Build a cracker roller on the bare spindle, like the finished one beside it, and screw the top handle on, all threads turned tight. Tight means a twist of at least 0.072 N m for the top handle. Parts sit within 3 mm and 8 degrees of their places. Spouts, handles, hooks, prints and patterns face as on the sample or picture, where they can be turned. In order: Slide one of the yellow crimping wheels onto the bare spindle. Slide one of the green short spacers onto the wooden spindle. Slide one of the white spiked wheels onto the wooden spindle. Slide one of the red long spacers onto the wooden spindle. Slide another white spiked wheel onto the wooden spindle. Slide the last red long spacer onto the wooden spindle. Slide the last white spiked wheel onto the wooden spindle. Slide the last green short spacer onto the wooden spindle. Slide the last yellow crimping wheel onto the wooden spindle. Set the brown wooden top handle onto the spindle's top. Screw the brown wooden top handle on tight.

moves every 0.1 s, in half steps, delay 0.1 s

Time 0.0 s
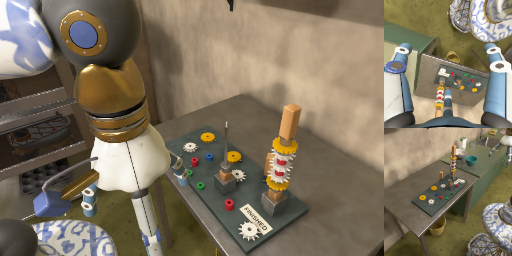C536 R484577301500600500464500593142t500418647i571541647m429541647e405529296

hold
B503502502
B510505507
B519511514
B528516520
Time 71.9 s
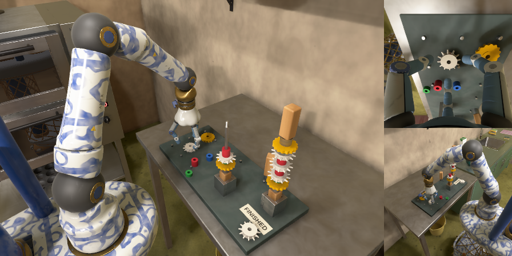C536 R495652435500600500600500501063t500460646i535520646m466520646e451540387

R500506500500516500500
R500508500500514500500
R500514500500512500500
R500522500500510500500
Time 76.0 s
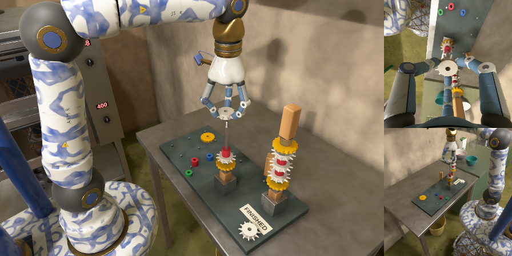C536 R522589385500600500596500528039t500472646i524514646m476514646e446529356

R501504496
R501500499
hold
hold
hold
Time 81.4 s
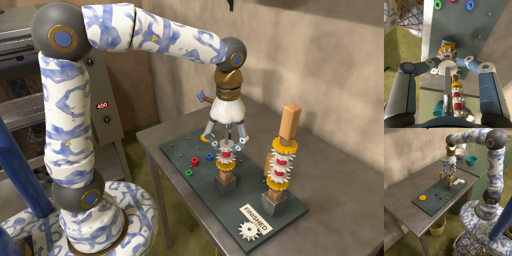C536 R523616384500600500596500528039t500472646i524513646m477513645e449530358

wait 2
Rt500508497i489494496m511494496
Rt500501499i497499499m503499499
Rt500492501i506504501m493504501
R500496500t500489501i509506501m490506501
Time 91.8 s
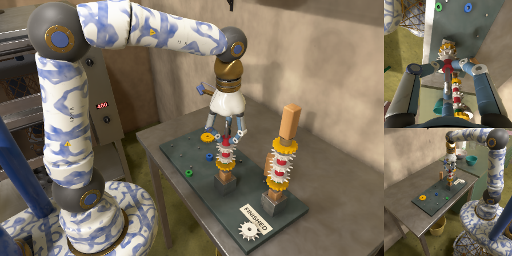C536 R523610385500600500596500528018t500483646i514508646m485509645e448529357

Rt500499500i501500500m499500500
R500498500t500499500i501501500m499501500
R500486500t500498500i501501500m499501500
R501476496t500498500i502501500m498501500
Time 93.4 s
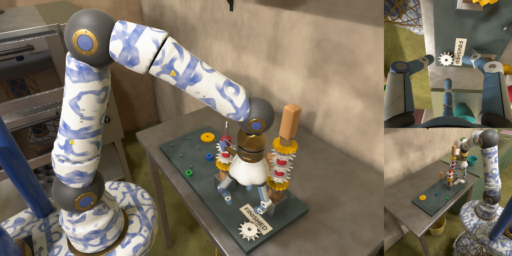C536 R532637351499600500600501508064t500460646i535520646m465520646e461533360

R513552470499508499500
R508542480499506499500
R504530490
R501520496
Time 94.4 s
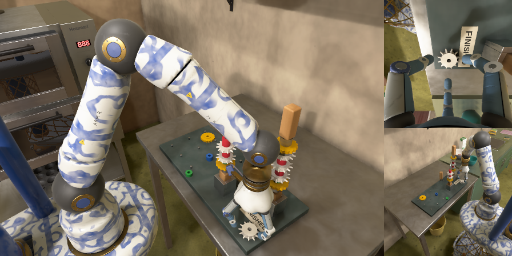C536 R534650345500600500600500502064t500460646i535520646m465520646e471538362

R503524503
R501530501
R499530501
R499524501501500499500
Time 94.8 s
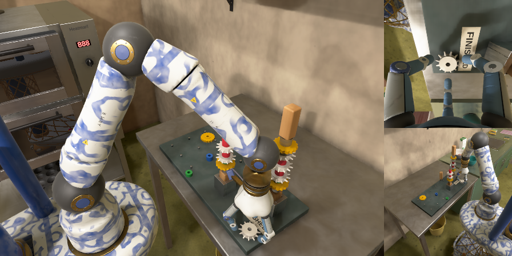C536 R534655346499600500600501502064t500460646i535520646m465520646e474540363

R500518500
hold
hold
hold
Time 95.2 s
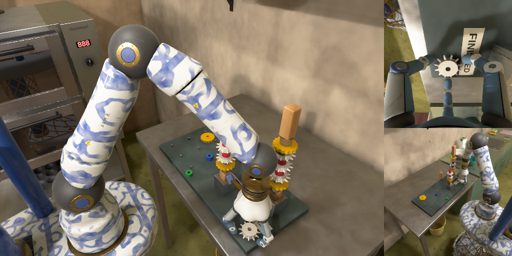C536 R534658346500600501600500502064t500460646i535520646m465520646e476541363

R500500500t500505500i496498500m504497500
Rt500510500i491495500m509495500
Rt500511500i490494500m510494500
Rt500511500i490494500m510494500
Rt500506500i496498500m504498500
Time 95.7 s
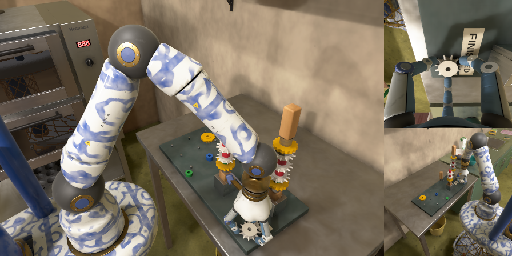C536 R534658346500600500600500502047t500469646i528516646m472516646e476541363

Rt500505499i493496498m506496498
Rt500510496i487492495m513492495
Rt500513495i484490493m516490493
R500492500
R500480500
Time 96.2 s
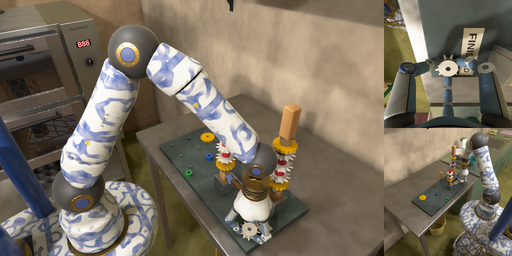C536 R534658346500600500600500502039t500473646i524514646m476514646e476541363

R499462504500498500500
R496446513
R492430526500494500500
R489418537500490500500
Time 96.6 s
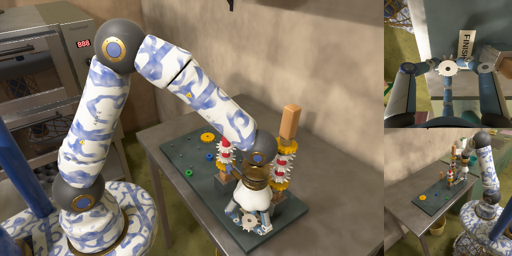C536 R534648348500600501600500503039t500473646i524514646m476514646e471538362

R486408543499490501500
R489402543499490501500
R489402543501490501500
R488402544501490501500
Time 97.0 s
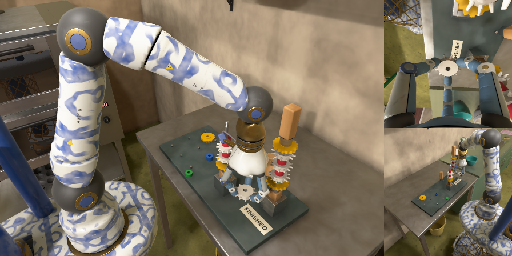C536 R531628357501600500599499511039t500473646i524514646m476514646e458532359

R488404547499490501500
R489406548499490501500
R490406547501490501500
R492404542501490501500
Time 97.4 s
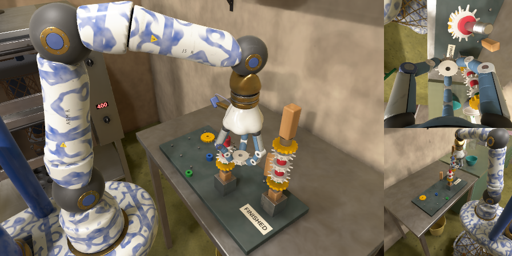C536 R529607367501600500598500519039t500473646i524514646m476514646e450529355

R489414545501492501500
R483436554501492501500
R479460555500492500500
R479480550500494500500
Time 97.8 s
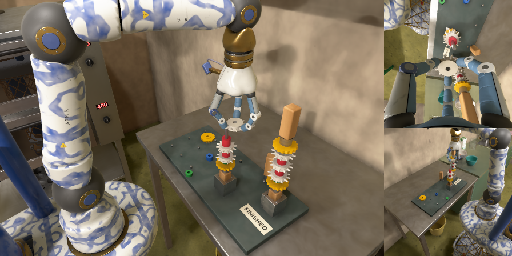C536 R526590377500600500597499525039t500473646i524514646m476514646e447529355

R483496537501496501500
R490508524
R494510511500498500500
hold
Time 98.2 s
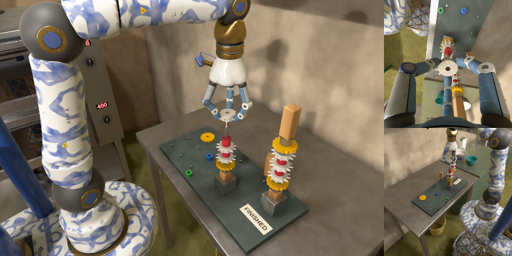C536 R523590384500600500596500527039t500473646i524514646m476514646e446529355

R500500500
hold
hold
hold
hold
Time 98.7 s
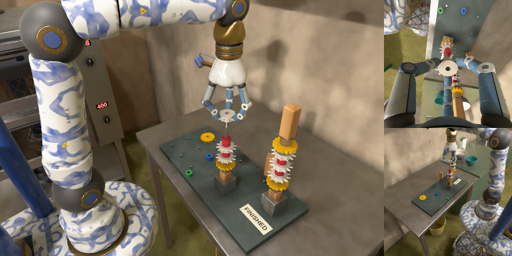C536 R522590385500600500596499528039t500473646i524514646m476514646e446529355

R500504500
R500508500
R501510499
R501510499
R500508500
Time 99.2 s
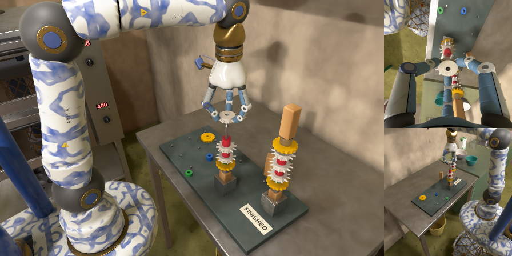C536 R523592385500600500596500528039t500473646i524514646m476514646e446529355

R500508500
R500510500
R500510500
R500510500
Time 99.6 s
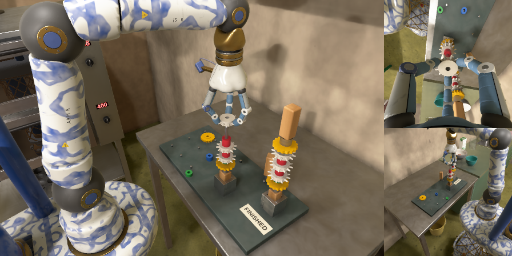C536 R523594384500600500596500528039t500473646i524514646m476514646e446529355

R499510499
R500510500
R500510500
R500510500
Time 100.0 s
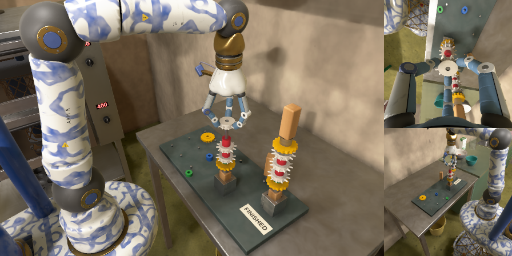C536 R523596384500600500596499528039t500473646i524514646m476514646e446529355

R500510500
R500510500
R500510500
R500508500
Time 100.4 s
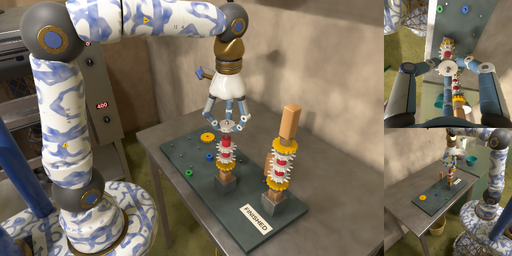C536 R523599385500600500596500528039t500473646i524514646m476514646e446529356

R500508500
R500510500
R500510500
R500510500
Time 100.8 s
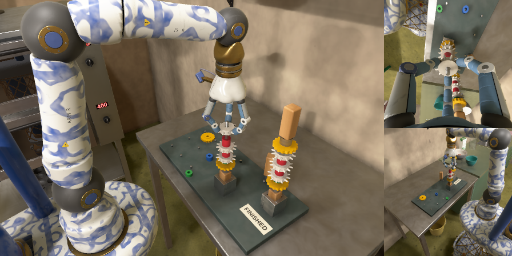C536 R523601385500600500596500528039t500473646i524514646m476514646e447529356

R500510500
R500510500
R500510500
R500510500
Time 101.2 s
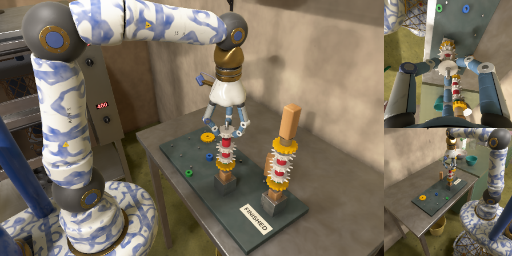C536 R523603385500600500596500528039t500473646i524514646m476514646e447529356

R500510500
R500510500
R500508500
R500508500
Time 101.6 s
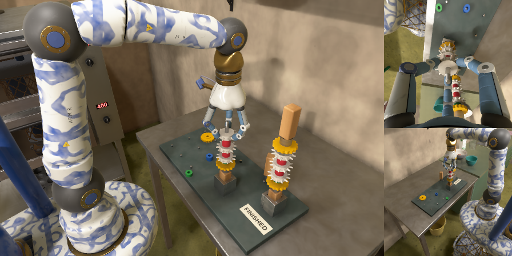C536 R523606385500600500596499528039t500473646i524514646m476514646e447529356

R500510500
hold
R500498500
hold
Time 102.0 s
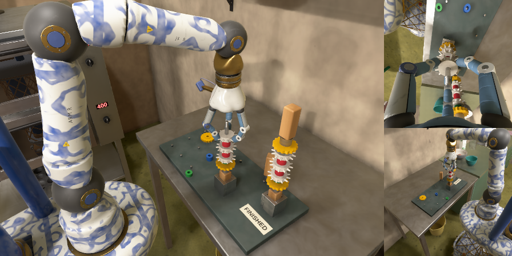C536 R522607384500600500596499528038t500473646i524514646m476514646e447529356

hold
R500500500
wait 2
Rt500510497i487493495m512493495
Rt500503499i494497498m506497498
Rt500494500i504502500m496502500
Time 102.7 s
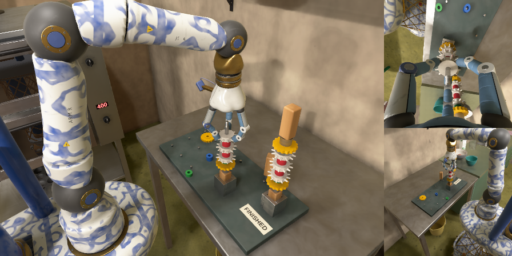C536 R523607385500600500596500528038t500473646i524514646m476514646e447529356

R500498500t500489501i510506501m491505501
R500488500t500489500i510506500m490506500
R496476499500502500500t500492500i509505500
R477474494499508501500t500497500i503502500m497502500
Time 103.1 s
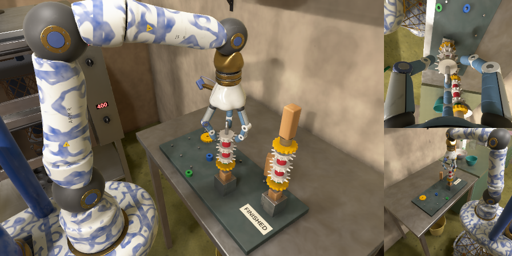C536 R522605385500600500596500528059t500462647i533519646m467519646e447529356

R458480492500516500500
R445498493500522500500t500501500
R442520496500526500500
R452542509500530503500
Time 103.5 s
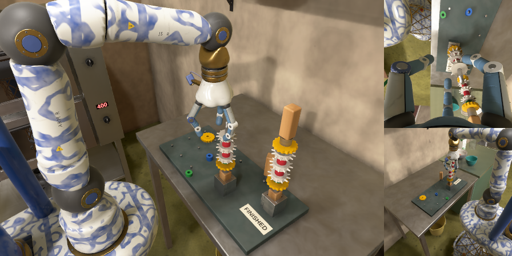C536 R513603383501600500599499515063t500461647i534520646m466520646e441528350

R463558520500532503500
R468572530500534500500
R468580533500534500500
R471582533500536500500
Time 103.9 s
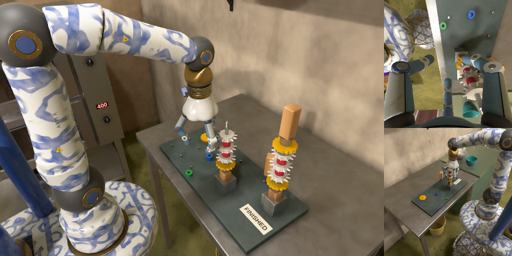C536 R505617388500600500599500490063t500461647i534520647m466520646e438528348

R473582533500538500500
R473578533501536501500
R472572531501534501500
R475562528501532499500
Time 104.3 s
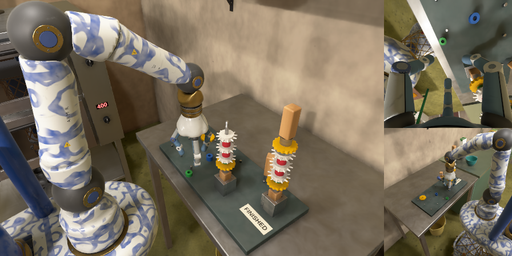C536 R498635395499600500593500463063t500461647i534520647m466520646e442528354

R479550524501528499500
R483544517500520500500
R489540514500514500500
R493530507
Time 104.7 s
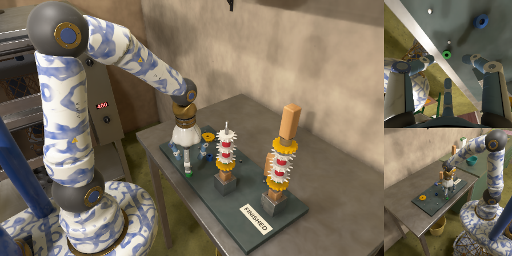C536 R494646400500600499584500446063t500461647i534520647m466520646e446530361

R496520501503502500500
R499510501
hold
R500498500500500500500
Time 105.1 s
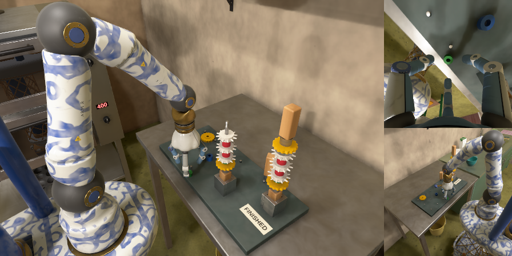C536 R494650401500600500583500445063t500461647i534520647m466520646e448530364

hold
hold
hold
R501514499t500506500i495497500m504497500
R501526499t500511500i490494500m509495500
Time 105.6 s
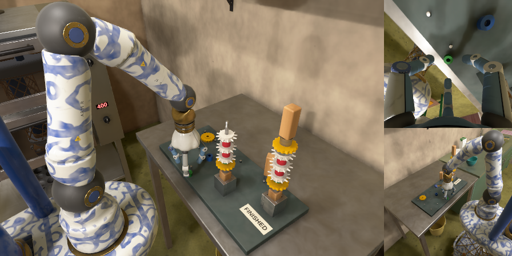C536 R494650401500600500583500444063t500461647i534520647m466520646e448530364

R501532499t500512500i490494500m510494500
R500532500t500501500i499499500m501500500
R500526500t500505498i494497498m506497498
R501518499t500503500i498499500m502499500
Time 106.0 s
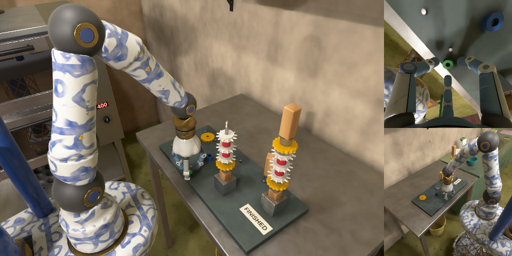C536 R494656401500600500583500445042t500472647i526515647m474515646e451532369

Ri496498500m503498500
R500502500i498499501m502499501
Rt500503499i495497499m505497499
Rt500508497i490494496m510494496
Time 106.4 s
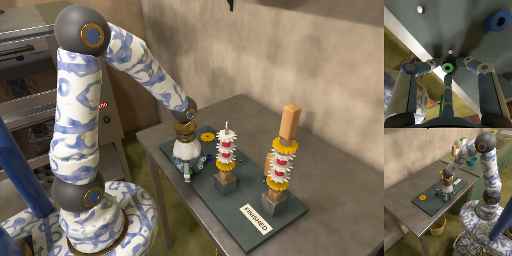C536 R494658401500600500583500444036t500475647i523513646m476514646e452533370

hold
Rt500508497i491494496m509495496
Rt500507498i492495497m507496498
hold
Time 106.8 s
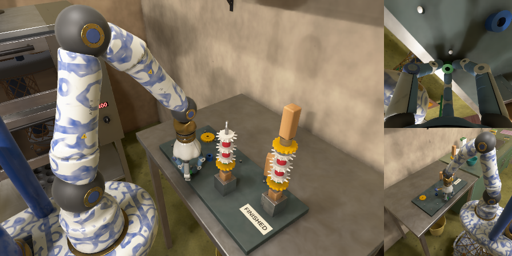C536 R494659401500600500583500445020t500481644i515509644m484509643e452533370

R500496500t500507498
R500486500m507496496
R501472499
R506456494500494500500
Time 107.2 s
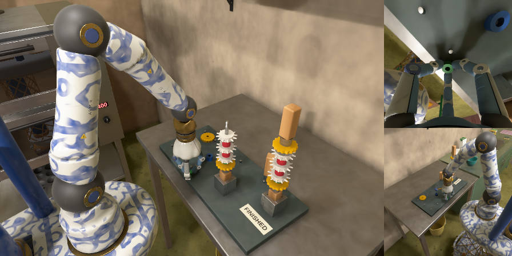C536 R494657401500600500583500445019t500482645i515509644m485509644e451532369

R511442489500486500500
R517428480500476500500
R520418474497470500500
R524408473497468500500
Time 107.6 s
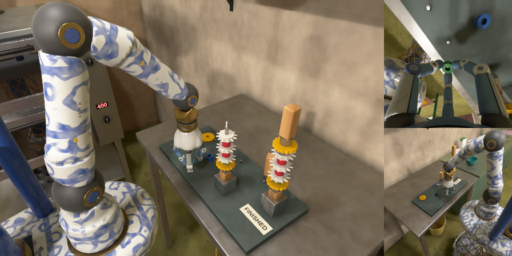C536 R496645398500600501589500453019t500482645i515509644m485509644e446530361

R525404474500468500500
R525404472500466500500
R525404472499466501500t500507497i492495496m506495498
R527404473499466501500
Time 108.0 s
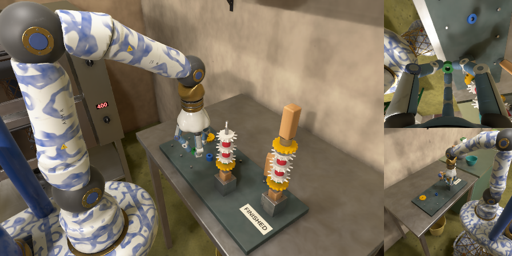C536 R501624392501600501597500477019t500482645i515509644m485509643e439528350

R528404472499466501500
R534408471499466501500
R542416477499466499500
R551434488499470499500
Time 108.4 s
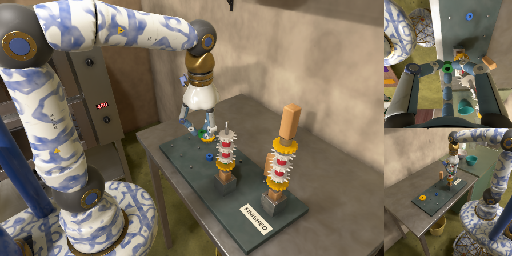C536 R507603386500600501600500502019t500482645i515509644m485509645e437528347

R555450495499474501500
R552466501499478501500
R544480504500484500500
R530496504499488499500
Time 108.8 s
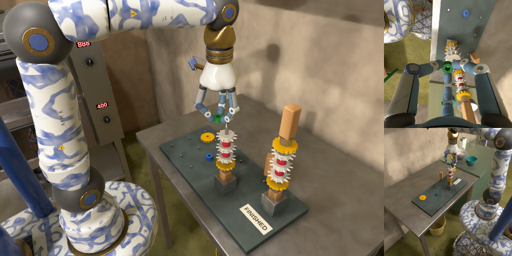C536 R518591384500600500598500522019t500482645i515509644m484509645e443528352

R517506503i493495497m507495496
R507506501500498500500
hold
hold
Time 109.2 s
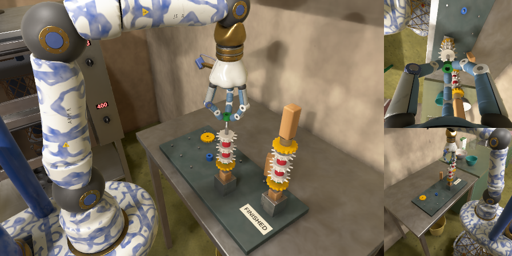C536 R523591385500600500596500527019t500482645i515509644m485509644e447529356

hold
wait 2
R500504500
R500506500
R500506500
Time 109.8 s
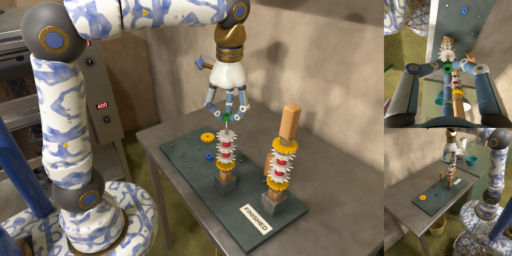C536 R523592385500600500596500527019t500482645i515509645m485508644e447529355

R500508500
R500510500i493494496m507496496
R501510501
R500510500
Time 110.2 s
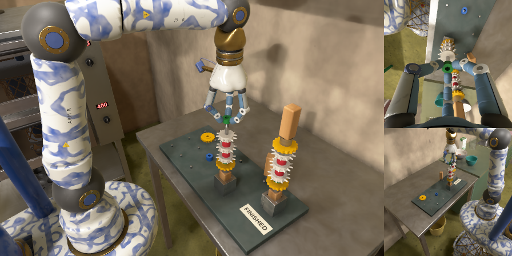C536 R523594385500600500596500527019t500482645i515508645m485509644e447529356

R500510500
R500508500
R500510500
R500510500
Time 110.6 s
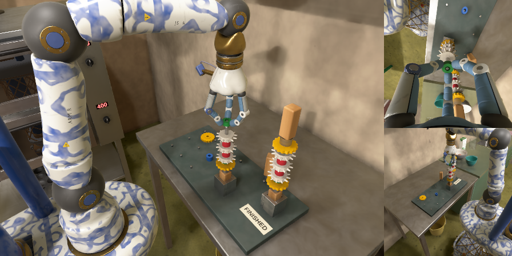C536 R523596385500600500596500527019t500482645i515508645m485509644e447529356

R500510500
R500510500
R500510500m505495497
R500510500
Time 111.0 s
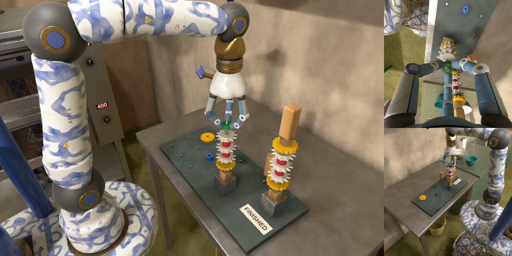C536 R523599385500600500596500527019t500482645i515508645m485509644e447529356

R500510500
R500510500i492496495
R500510500
R500510500
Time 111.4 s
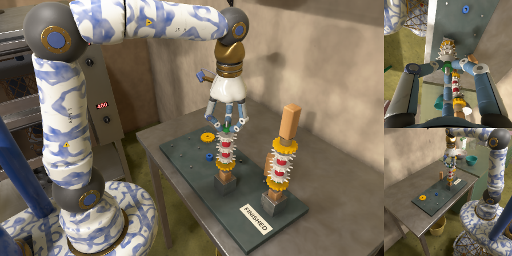C536 R523601385500600500596500527019t500482645i515508644m485509644e447529356

R500508500
R500508500
R500510500i493496497m506495497
R500510500
